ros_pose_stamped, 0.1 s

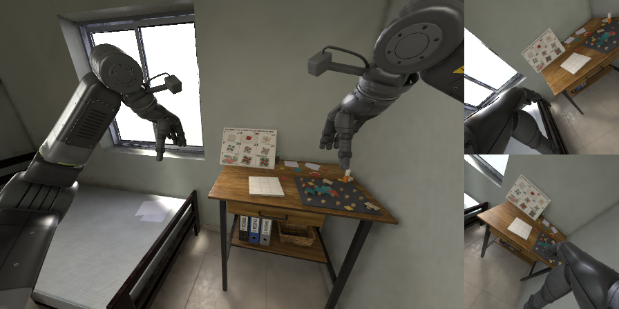R 455 -131 1389, 0 0 -100, 100 0 0, 96, tips 15 -12 123, 21 106 124, 4 106 125, -13 107 122, -28 104 102. L 460 286 1362, 0 0 -100, -100 0 0, 96, tips 15 12 123, 21 -106 124, 4 -106 125, -13 -107 122, -28 -104 102. Base. Head 13 22. Camera 83 22 1518, 90 20 -38, 22 -98 0
right_pose: {position: {x: 0.4547, y: -0.1311, z: 1.3886}, orientation: {x: 0.707, y: 0.707, z: 0.000, w: 0.002}}
right_gripper: {position: 0.0960}
right_thumb: {thumb_x: 0.0149, thumb_y: -0.0119, thumb_z: 0.1231}
right_index: {index_x: 0.0211, index_y: 0.1056, index_z: 0.1242}
right_middle: {middle_x: 0.0039, middle_y: 0.1062, middle_z: 0.1253}
right_ring: {ring_x: -0.0125, ring_y: 0.1067, ring_z: 0.1216}
right_little: {little_x: -0.0282, little_y: 0.1043, little_z: 0.1022}
left_pose: {position: {x: 0.4596, y: 0.2855, z: 1.3619}, orientation: {x: 0.707, y: -0.708, z: 0.003, w: 0.001}}
left_gripper: {position: 0.0960}
left_thumb: {thumb_x: 0.0150, thumb_y: 0.0120, thumb_z: 0.1231}
left_index: {index_x: 0.0211, index_y: -0.1057, index_z: 0.1242}
left_middle: {middle_x: 0.0040, middle_y: -0.1062, middle_z: 0.1253}
left_ring: {ring_x: -0.0126, ring_y: -0.1069, ring_z: 0.1215}
left_little: {little_x: -0.0282, little_y: -0.1044, little_z: 0.1022}
base: {forward: 0.0000, left: 0.0000, turn_left: 0.000}
head: {pan: 0.221, tilt: 0.385}

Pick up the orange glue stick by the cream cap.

right_pose: {position: {x: 0.4540, y: -0.1316, z: 1.3889}, orientation: {x: 0.707, y: 0.707, z: 0.000, w: 0.001}}
left_pose: {position: {x: 0.4590, y: 0.2849, z: 1.3623}, orientation: {x: 0.707, y: -0.707, z: 0.002, w: 0.000}}
base: {forward: 0.0021, left: 0.0001, turn_left: 0.002}
